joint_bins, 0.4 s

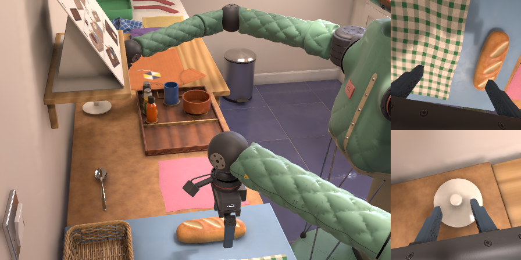R joints 86 54 -90 86 68 -56 36, 985 -415 69, 57 3 -82, 5 -100 0, 51. L joints 89 72 -81 115 93 -97 44, 667 429 162, 0 0 -100, 0 -100 0, 110. Torso joints 575. Base. Camera 850 1158 915, -13 -83 -55, -99 14 2

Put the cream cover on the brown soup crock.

121 120 129 114 127 135 123 92 128 128 128 128 128 128 128 255 128 128 128 128
